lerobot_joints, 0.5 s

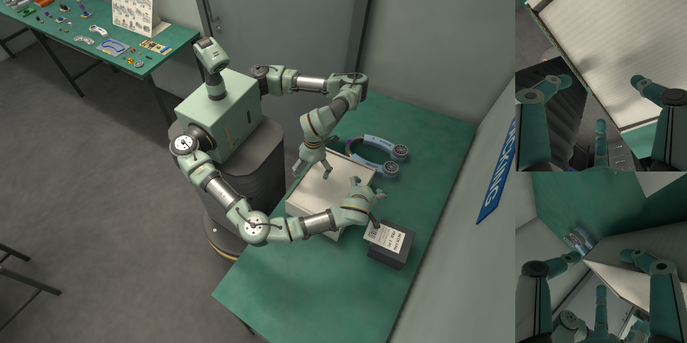R joints 82 18 -75 67 -85 78 -9, 593 57 113, -7 76 -65, -90 -33 -29, 67, tips 0 -42 146, 38 18 147, -36 21 146. L joints 95 18 -77 114 -125 126 54, 394 29 131, 0 0 -100, 100 1 0, 96, tips 0 56 147, 49 -28 147, -48 -28 147. Torso joints 250. Base. Camera 688 -555 1038, -41 42 -81, 81 58 -10
{"right_j1.pos": 82.4, "right_j2.pos": 18.2, "right_j3.pos": -75.5, "right_j4.pos": 66.8, "right_j5.pos": -84.8, "right_j6.pos": 77.6, "right_j7.pos": -8.9, "right_grip.pos": 47, "right_thumb_x.pos": 0.0, "right_thumb_y.pos": -41.7, "right_thumb_z.pos": 146.4, "right_index_x.pos": 37.9, "right_index_y.pos": 17.9, "right_index_z.pos": 146.8, "right_middle_x.pos": -35.7, "right_middle_y.pos": 21.1, "right_middle_z.pos": 146.2, "left_j1.pos": 94.8, "left_j2.pos": 18.2, "left_j3.pos": -77.2, "left_j4.pos": 114.4, "left_j5.pos": -124.7, "left_j6.pos": 126.2, "left_j7.pos": 53.7, "left_grip.pos": 68, "left_thumb_x.pos": 0.0, "left_thumb_y.pos": 56.3, "left_thumb_z.pos": 146.6, "left_index_x.pos": 48.6, "left_index_y.pos": -27.9, "left_index_z.pos": 146.6, "left_middle_x.pos": -48.5, "left_middle_y.pos": -28.0, "left_middle_z.pos": 146.5, "t1.pos": 249.8, "forward.pos": 0.0, "left.pos": 0.0, "turn_left.pos": 0.0}

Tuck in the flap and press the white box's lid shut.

{"right_j1.pos": 87.4, "right_j2.pos": 17.5, "right_j3.pos": -74.9, "right_j4.pos": 65.0, "right_j5.pos": -83.6, "right_j6.pos": 81.6, "right_j7.pos": -8.1, "right_grip.pos": 48, "right_thumb_x.pos": 0.0, "right_thumb_y.pos": -41.6, "right_thumb_z.pos": 147.2, "right_index_x.pos": 34.6, "right_index_y.pos": 23.4, "right_index_z.pos": 145.7, "right_middle_x.pos": -36.0, "right_middle_y.pos": 21.4, "right_middle_z.pos": 146.2, "left_j1.pos": 94.9, "left_j2.pos": 18.2, "left_j3.pos": -77.2, "left_j4.pos": 114.2, "left_j5.pos": -124.7, "left_j6.pos": 126.2, "left_j7.pos": 53.5, "left_grip.pos": 68, "left_thumb_x.pos": 0.0, "left_thumb_y.pos": 55.6, "left_thumb_z.pos": 146.2, "left_index_x.pos": 48.6, "left_index_y.pos": -27.6, "left_index_z.pos": 146.8, "left_middle_x.pos": -48.5, "left_middle_y.pos": -28.1, "left_middle_z.pos": 146.6, "t1.pos": 249.8, "forward.pos": -0.1, "left.pos": 0.1, "turn_left.pos": 0.0}
